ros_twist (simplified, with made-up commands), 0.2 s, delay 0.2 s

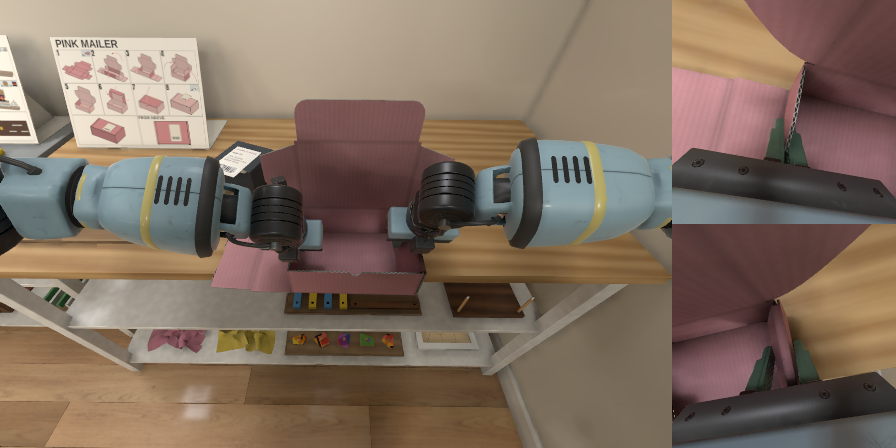R 553 -143 36, 38 2 -92, -2 -100 -3, 28. L 556 79 18, 46 -1 -89, -2 -100 0, 2. Base. Head 0 47. Camera 199 1 467, 68 0 -73, 0 -100 0

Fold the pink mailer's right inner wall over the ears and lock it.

right_twist: {linear: {x: 0.000, y: -0.010, z: 0.014}, angular: {x: 0.00, y: 0.00, z: 0.00}}
right_gripper: {position: 0.001}
left_twist: {linear: {x: 0.000, y: 0.000, z: 0.000}, angular: {x: 0.00, y: 0.00, z: 0.00}}
left_gripper: {position: 0.000}
cmd_vel: {linear: {x: 0.000, y: 0.000}, angular: {z: 0.00}}
head: {pan: 0.00, tilt: 0.00}
